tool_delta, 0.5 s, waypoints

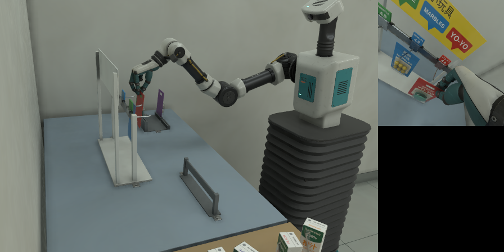R -184 384 1304, -17 98 -7, -91 -18 -37, 0, tips 15 40 124, 23 51 126, 6 52 124, -10 43 56, -22 42 51. Base. Camera 606, 2 37 93, 100 -6 0

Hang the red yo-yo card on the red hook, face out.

R500515503499505505500t502516494i498490496m499494497r500500500l500500500 B500500500
